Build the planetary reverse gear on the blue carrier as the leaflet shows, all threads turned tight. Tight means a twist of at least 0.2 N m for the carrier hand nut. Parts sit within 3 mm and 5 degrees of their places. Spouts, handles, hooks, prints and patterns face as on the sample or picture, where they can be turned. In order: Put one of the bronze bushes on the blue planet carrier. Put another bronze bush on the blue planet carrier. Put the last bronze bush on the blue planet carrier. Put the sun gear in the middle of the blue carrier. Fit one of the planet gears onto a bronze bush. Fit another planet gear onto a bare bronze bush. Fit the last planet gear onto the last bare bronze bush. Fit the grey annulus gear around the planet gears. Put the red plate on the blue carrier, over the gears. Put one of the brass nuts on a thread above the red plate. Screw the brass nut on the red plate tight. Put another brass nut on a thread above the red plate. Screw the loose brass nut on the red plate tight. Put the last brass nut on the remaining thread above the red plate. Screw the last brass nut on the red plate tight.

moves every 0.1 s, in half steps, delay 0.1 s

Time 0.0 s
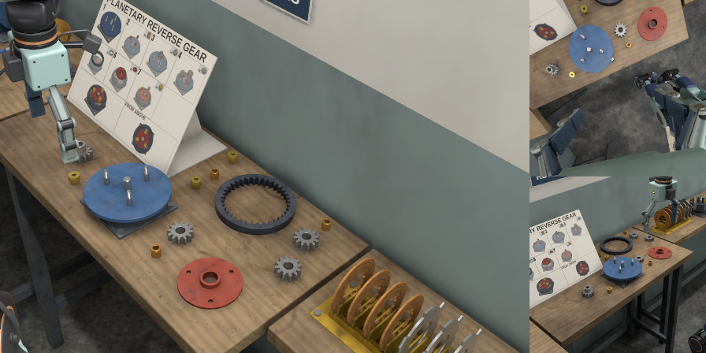C540 R422663462500600500558500418138e423569378

hold
B501502500
B502506500
B503511500
B505517500
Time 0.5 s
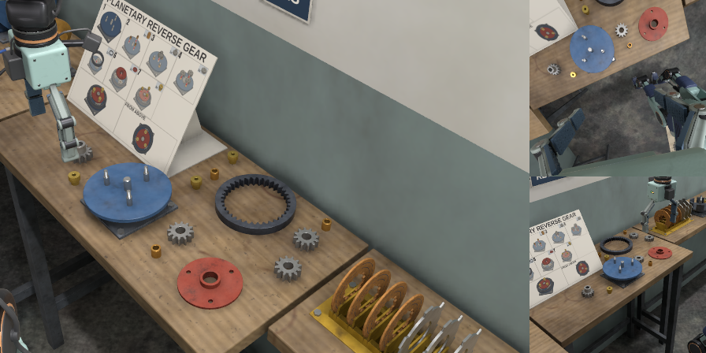C540 R421663465500600500558500418138e423569380

B507522500
B509526500
B510530500
B511533500
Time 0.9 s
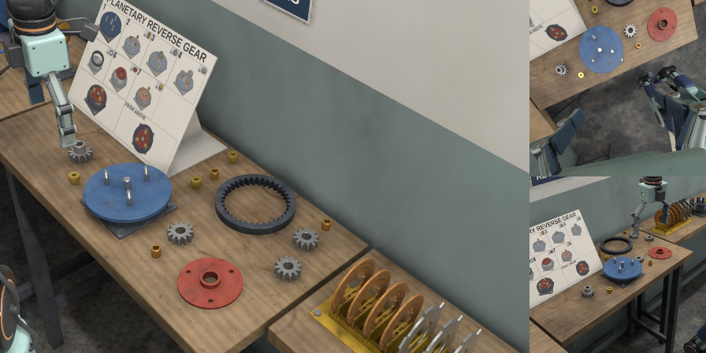C540 R418663476500600500558500418138e419569391

B511535500
B511535500
B511535500
B511534499
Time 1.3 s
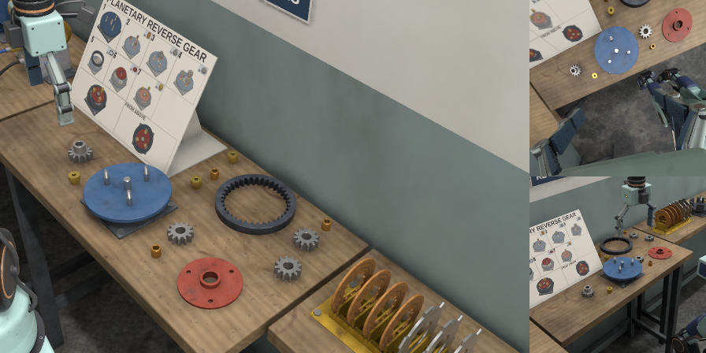C540 R413663491500600500558500418138e415569407

B511533499
B510530500
B508526500
B507522500
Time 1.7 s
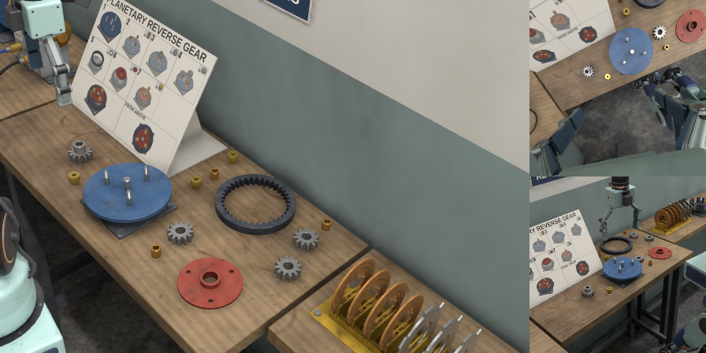C540 R409663505500600500557500418138e411569420

B506516500
B504511500
B502506500
hold
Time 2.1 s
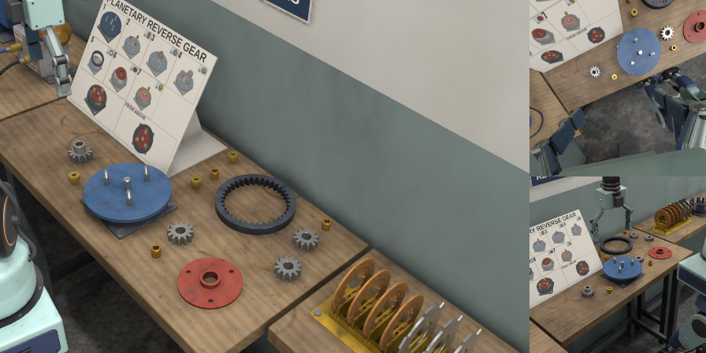C540 R408663510500600500557500418138e409569426

hold
hold
hold
hold
Re509500502
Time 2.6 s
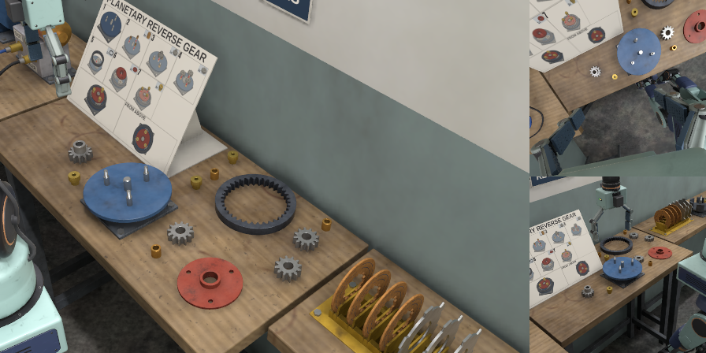C540 R408663510500600500557500418138e409569426

R501502498500500500460
R510506493500500500460
R519514484500500500460
R538526468500500500460
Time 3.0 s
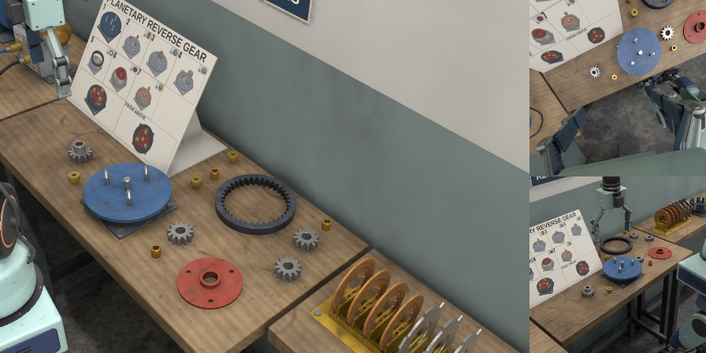C540 R409664509500600500558500418120e411568425

R554540453500500500460
R567548443500500500460
R572552439500500500460
R573552437500500500468
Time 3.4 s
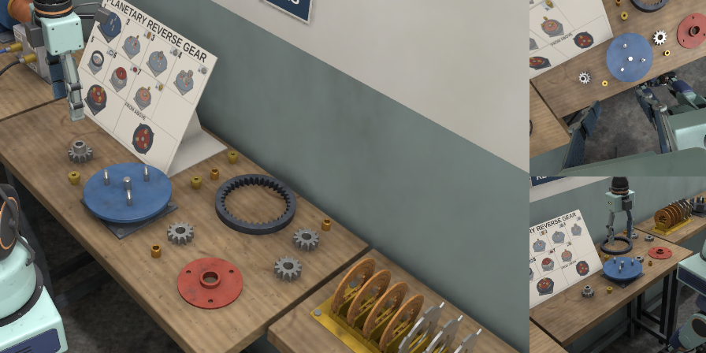C540 R422673499500600500558500418063e413567418

R573552437
R575554436
R573552437
R572552439
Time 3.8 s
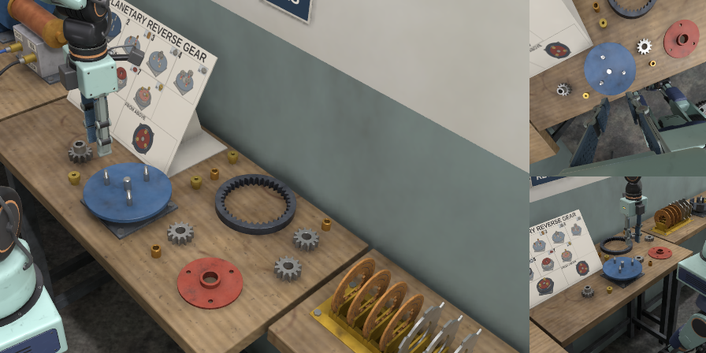C540 R438685485499600501558501418038e415567415

R572554439
R569558439
R566562444e531508525
R557570450e540512537
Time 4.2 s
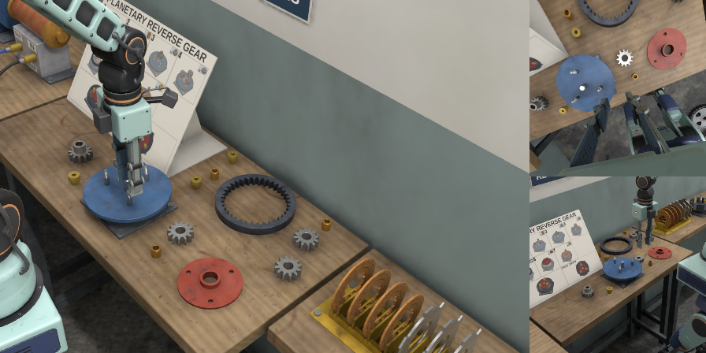C540 R454698472499600500558501418038e420568419

R547576460e544516548
R528568476
R515558486
R506540495
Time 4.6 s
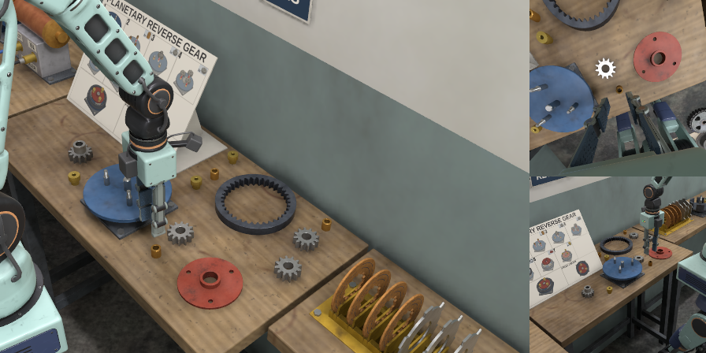C540 R462713465499600500558501418038e429571429

R501526498
hold
R500502500
hold
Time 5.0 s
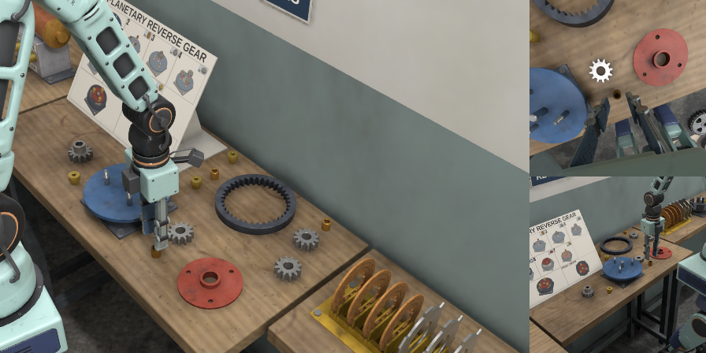C540 R463718464500600500558500418038e431573432

hold
R499510502
R499520502
R499528502
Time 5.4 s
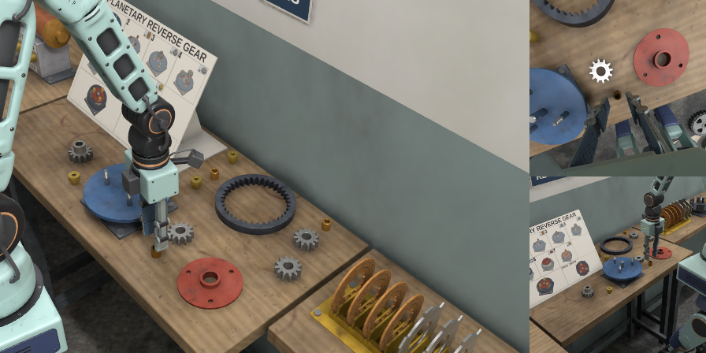C540 R463720464500600500558500418038e432574434

R499534502
R500532500
R500524500
R500516500
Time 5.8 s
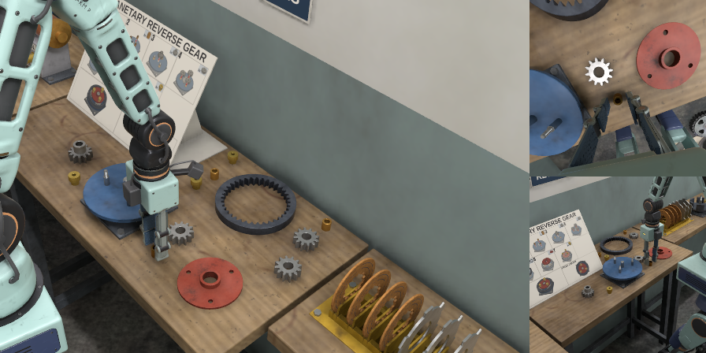C540 R463727465500600500558500418038e436577439

R500510500
hold
hold
R500500500500500500471
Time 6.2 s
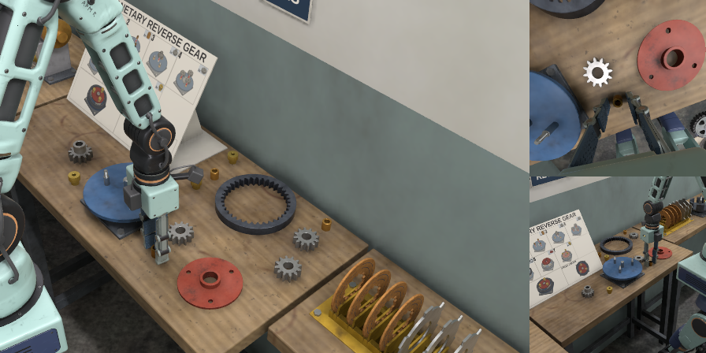C540 R463728465500600500558500418038e437578440

hold
hold
hold
hold
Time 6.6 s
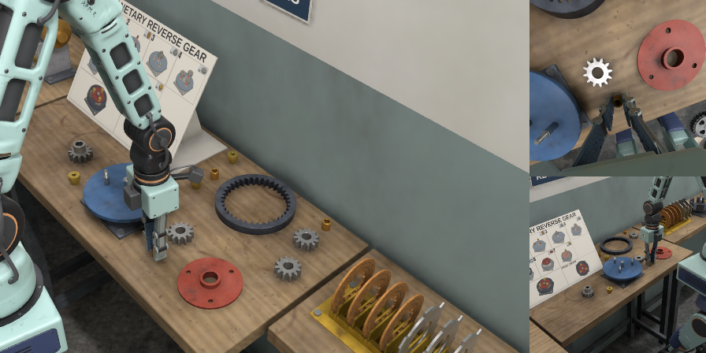C540 R463728465500600500558500418019e437578440

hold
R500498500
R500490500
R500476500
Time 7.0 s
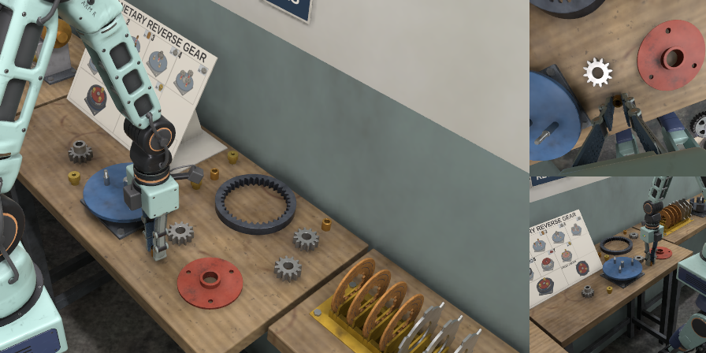C540 R463727465500600500558500418019e437577439

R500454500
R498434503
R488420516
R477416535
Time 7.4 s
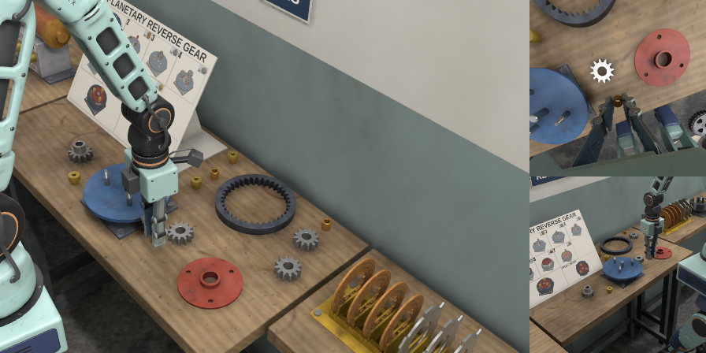C540 R461711467500600501557500418019e428571429

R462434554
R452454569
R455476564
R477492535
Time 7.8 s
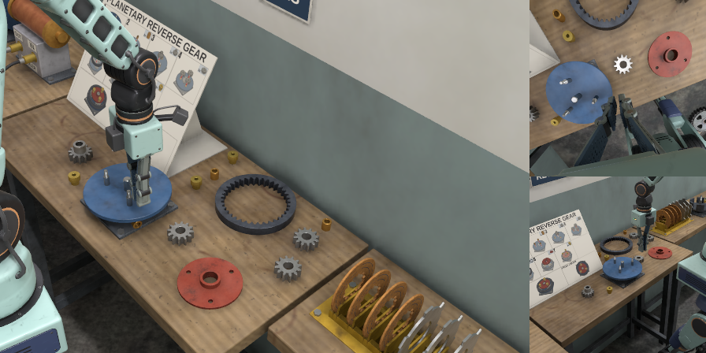C540 R453703479500600500558500418008e421569426

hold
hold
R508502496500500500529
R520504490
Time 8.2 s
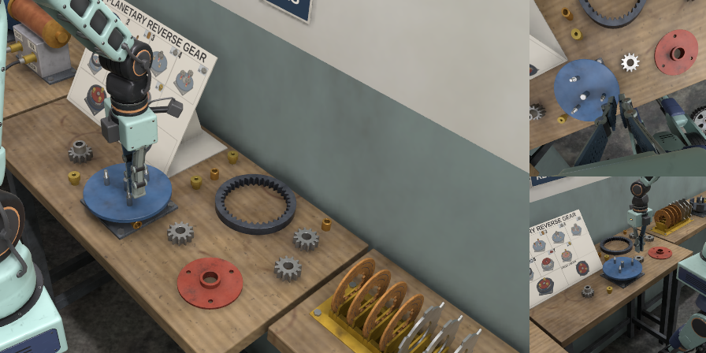C540 R452703480500600500558500418009e422570427

R540508480
R556512472
R565516469
R568516465
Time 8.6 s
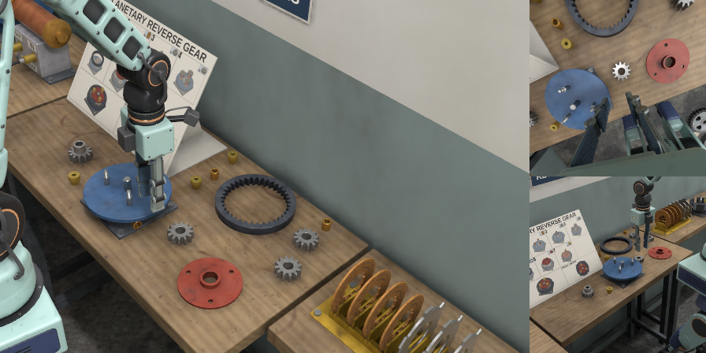C540 R465706473500600500558500418037e426571428

R561514468
R548510476
R532506484
R520504490
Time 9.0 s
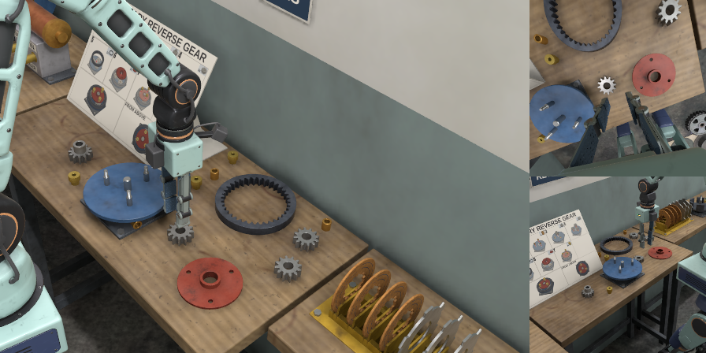C540 R474708469500600500558500418037e431572429

hold
hold
R500500500
hold
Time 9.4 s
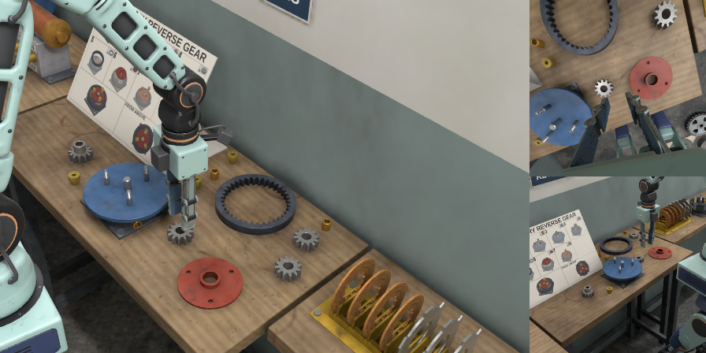C540 R475708468500600500558500418037e431572430

R500502500503498500540
R494506498508488499540
R485510497517476497540
R484512498525466496537
R487510498531460495500
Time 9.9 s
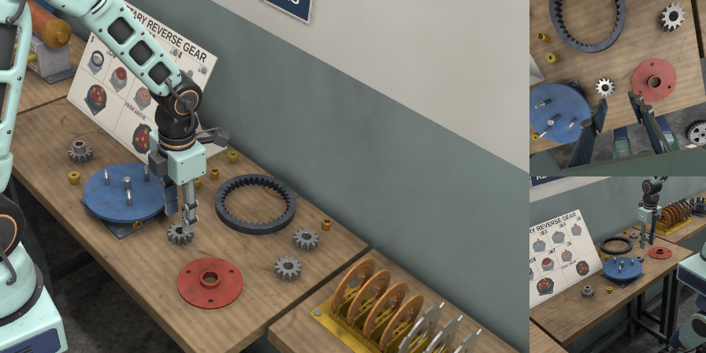C540 R473709468501600509568506426062e432571424

R490508497531458495500
R490508497529460494500
R490508497526462495500
R490508497528460496500
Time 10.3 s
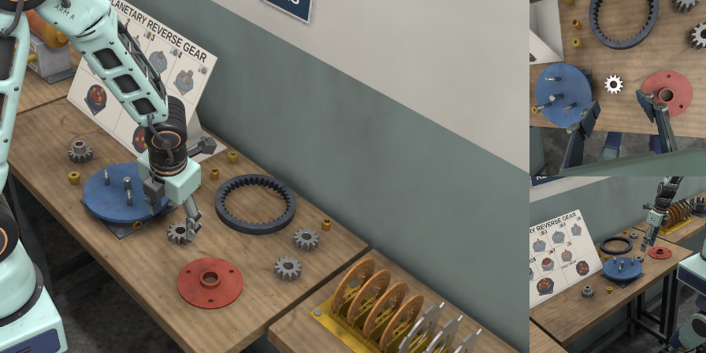C540 R471712467499595531586516452080e437570415

R491508498529458494500
R490508497531458495500
R487510498535454493500
R487510498538448493500
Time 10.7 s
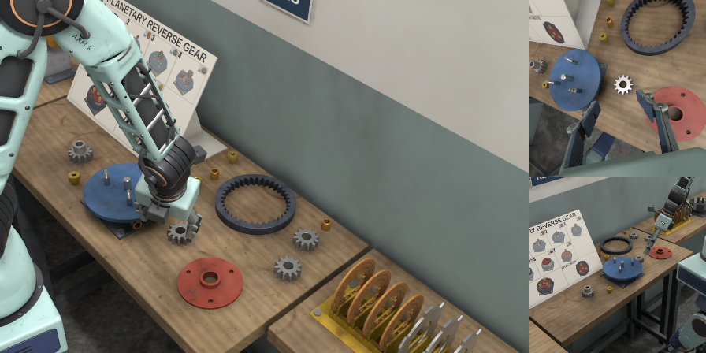C540 R468713467490587549597520485080e449574406

R485510497540446492500e585546456
R484510495540446492500
R484512495539446491500
R484512495539446491500
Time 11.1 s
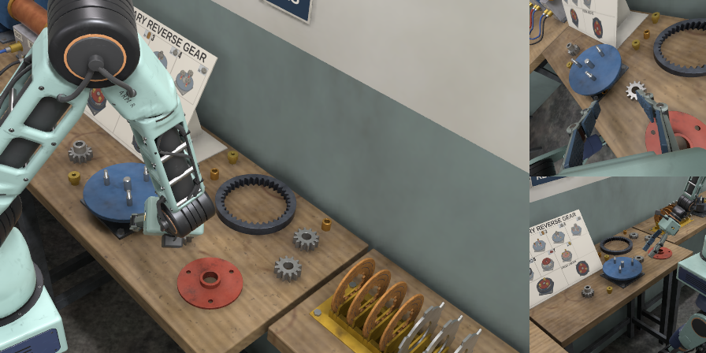C540 R465716466471570565595512529080e467586397

R484512495529458494500
R485512494520472497500
R490508497510486497500
R497504498503496500500
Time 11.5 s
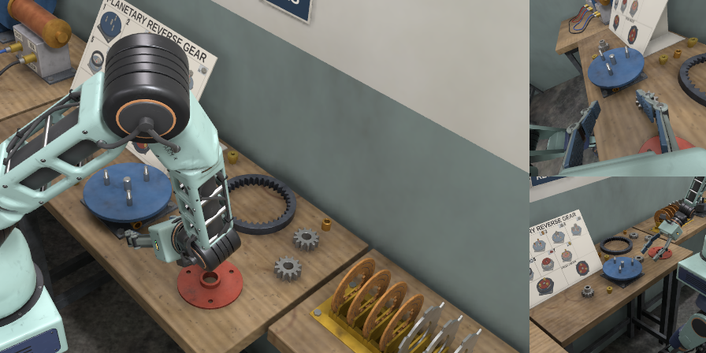C540 R462718465454558567583500556080e477595393

R500500500
hold
hold
hold
B496500500
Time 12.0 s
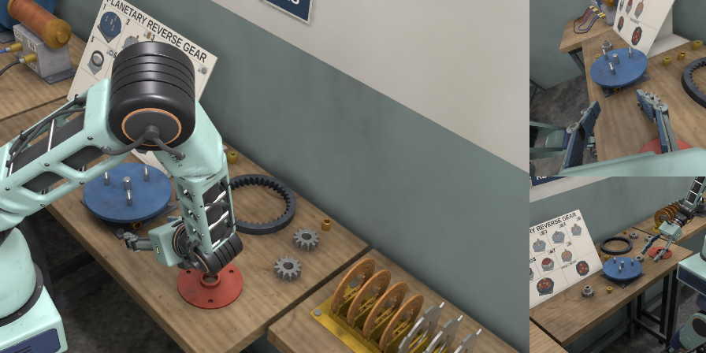C540 R462718465454558567583500556080e477595393

B484500500
B469500500
B459500500
B458500500
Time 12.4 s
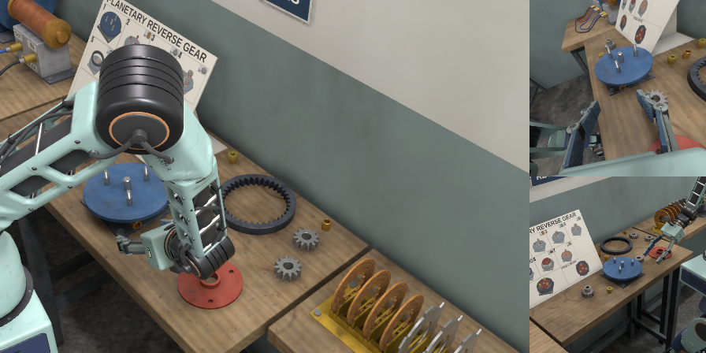C540 R455718460454558567583500556080e468595386

B468500501
B485500501
hold
hold
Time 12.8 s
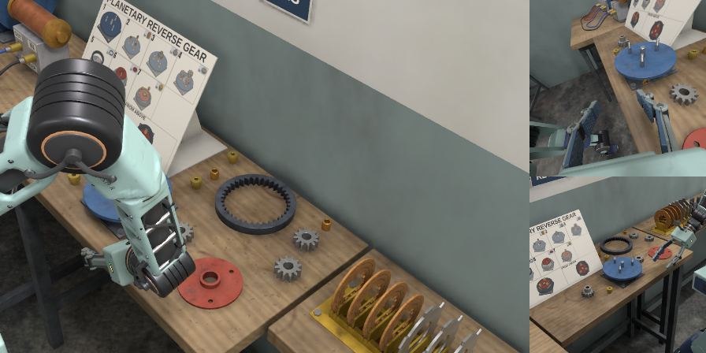C540 R445718453454558568583500556080e460595381

hold
hold
hold
R497498500495498496520
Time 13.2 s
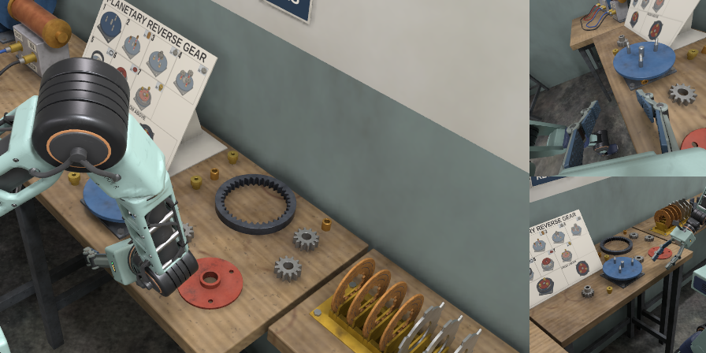C540 R445718454454558567583500556080e461595382

R494496501489494492500
R489494502482490487500
R484490501476484482500
R482488501469478475500
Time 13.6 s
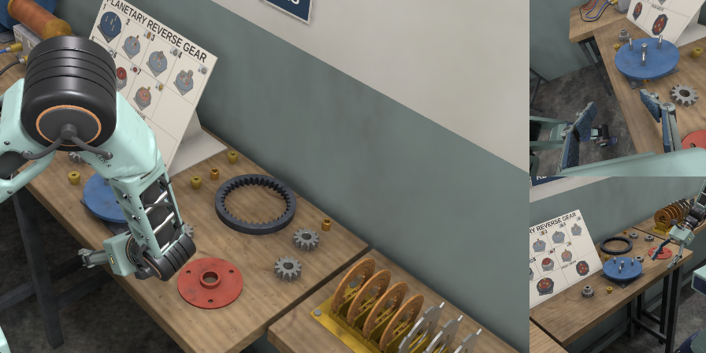C540 R444717454455567559579500561100e452586390

R478488503464474468500
R475490504460472463500
R476492502461472459500
R478494503465472457500
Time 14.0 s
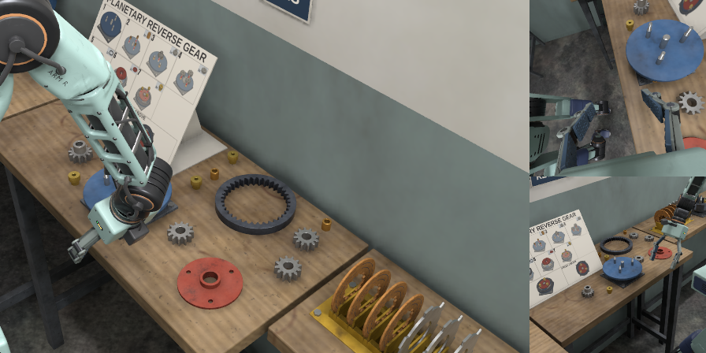C540 R438715454470592525564500577100e430574405

R481494506469474457500
R484498505471474459500
R484500505474474458500
R485502507476474455500
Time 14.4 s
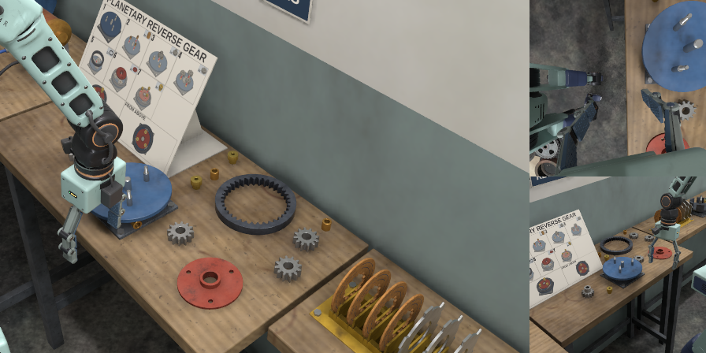C540 R434714455498600500547500588100e413570413

R484502508477474453500
R484504508480474453500
R486508509481474449500
R484510511484472444500
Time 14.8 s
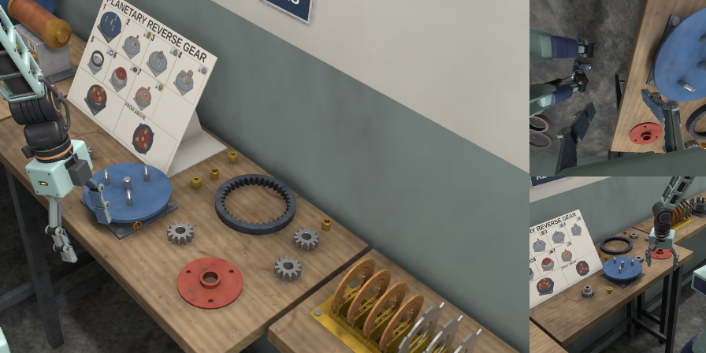C540 R431715457535593488529501596100e401572425

R485512514488470442500
R485514517491470441500
R485518517494470441500
R485522517498468442500
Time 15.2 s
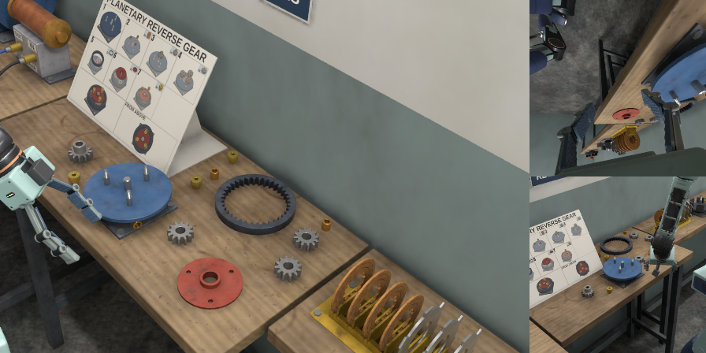C540 R428718460569572493510500600100e382585446

R485524517501468441500
R485524517503470442500
R487528515506472445500
R488528513508474452500
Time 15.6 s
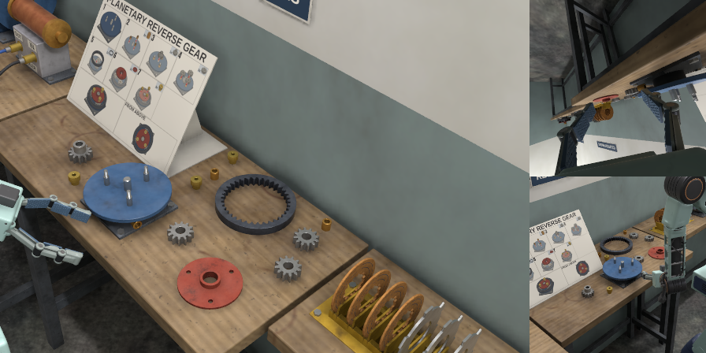C540 R425723463593535513486500599100e354616461

R490526510508478459500
R494522508508482466500
R496516505505488476500
R498510503503492485500
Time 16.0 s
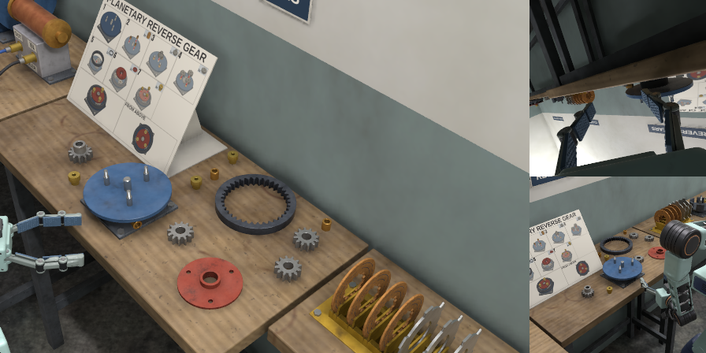C540 R423728466596505529471500596100e339642462

hold
R500502500500498500500
hold
R500500500500500500500
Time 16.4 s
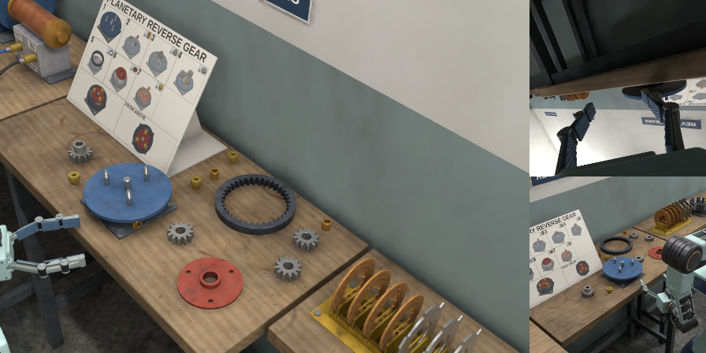C540 R423729466595500531469500595100e338645461

hold
R504500501
R510500500
R512500501
R512500501
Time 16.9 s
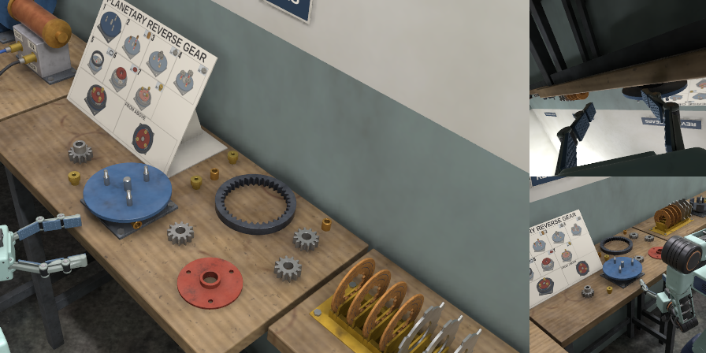C540 R424729466595500531469500595100e338645462

R512500501
R512500501
R512500501
R512500501
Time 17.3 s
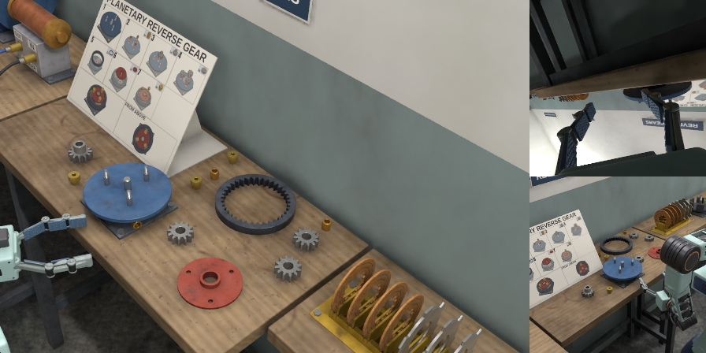C540 R426729466595500531469500595100e339646462

R510500500
R510500500
R512500501
R512500501
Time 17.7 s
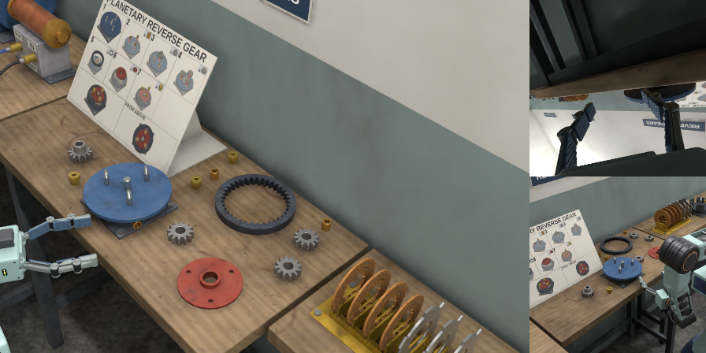C540 R429729467595500531469500595100e340646463

R512500501
R512500501
R512500501
R510500503
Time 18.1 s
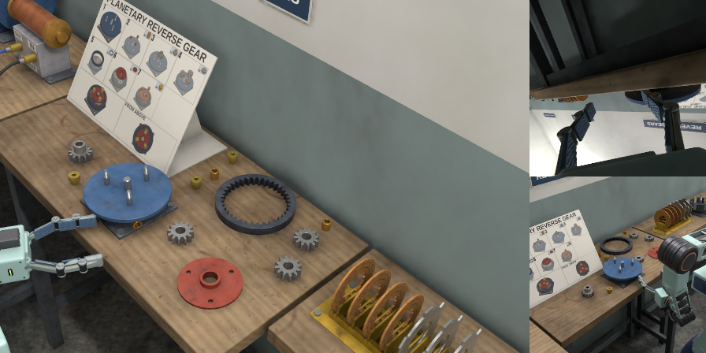C540 R431729467595500531469500595100e341647464

R510500503
R510500503
R509500504
R509500504
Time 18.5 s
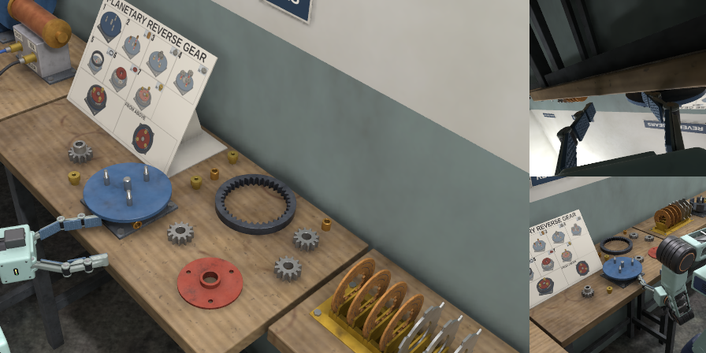C540 R434729467595500531469500595100e342647465

R512500504
R512500504
R510500503
R510500503
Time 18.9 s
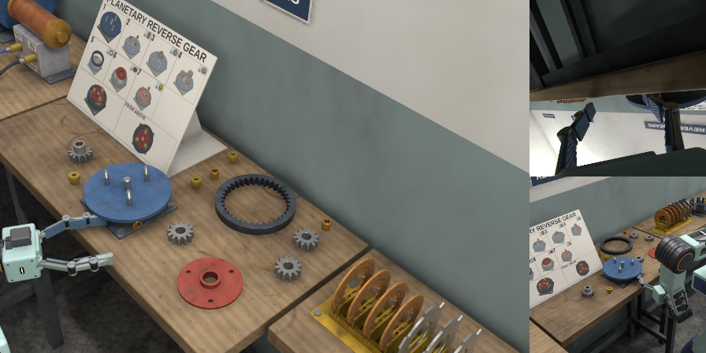C540 R436729468595500531469500595100e343648466

R510500503
R510500503
R512500504
R512500504
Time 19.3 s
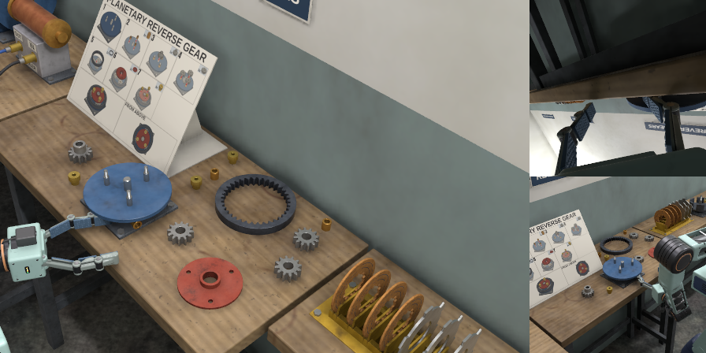C540 R438729469595500531469500595100e344648466

R509500504
R509500504
R512500504
R510502503
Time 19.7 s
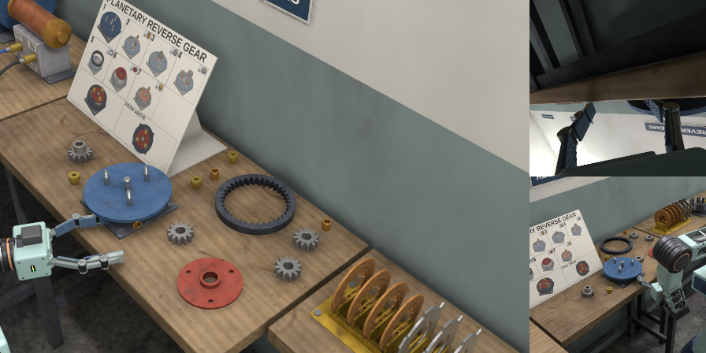C540 R441729470595500531469500595100e345649467

R510500503
R512500504
R512500504
R510500503
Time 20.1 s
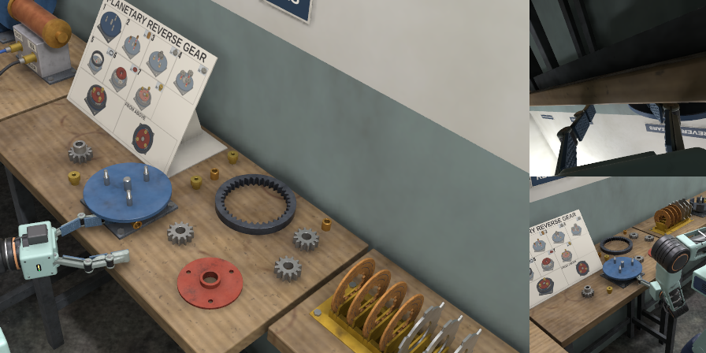C540 R443729471595500531469500595100e347649468

R510500503
R510500503
R509500504
R511500506
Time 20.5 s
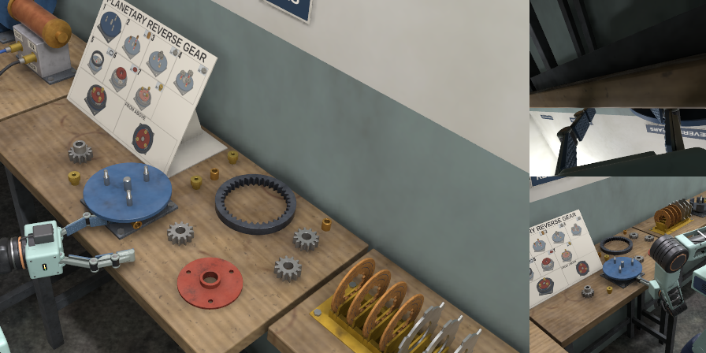C540 R446729471595500531469500595100e348650469

R512500504
R510500503
R509500502
R507500498500504500500
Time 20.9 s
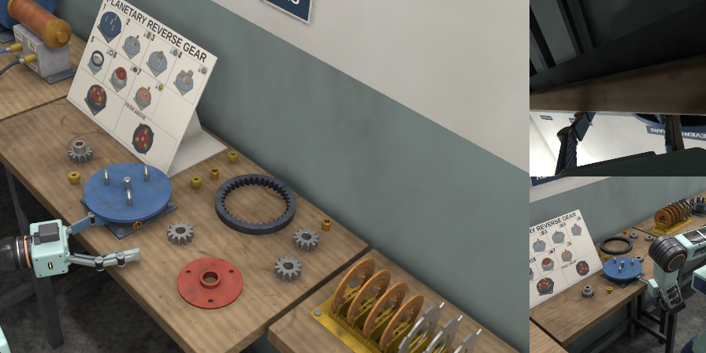C540 R448729472595500531469500595100e349650469

R505500494500506500500
R505500494500506500500
R505500494500508500500
R503500492500508500500
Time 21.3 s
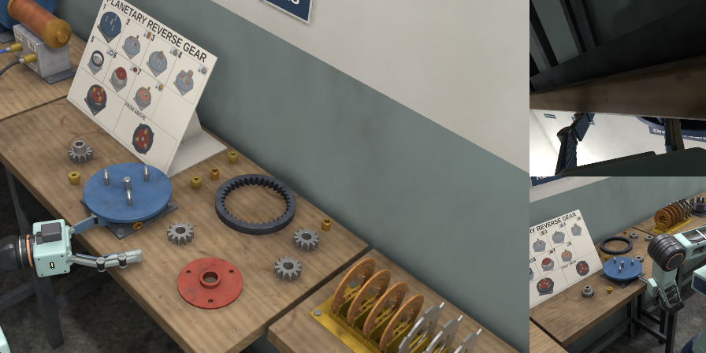C540 R449729471596500527473500596100e351649470

R503500492500506500500
R505500494500506500500
R505500494500508500500
R505500494500508500500
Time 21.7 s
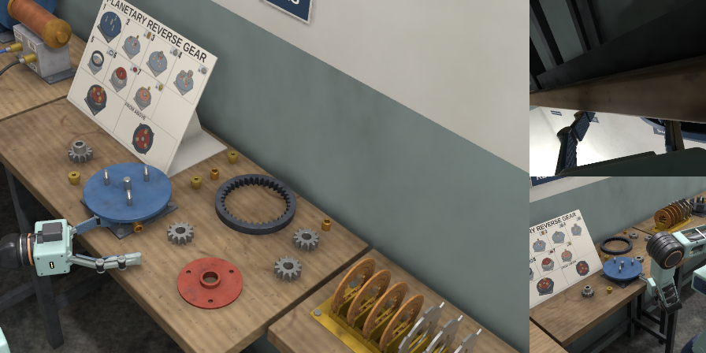C540 R450729470598500522478500598100e352648471

R505500494500506500500
R503500492500506500500
R503500492500506500500
R502500497
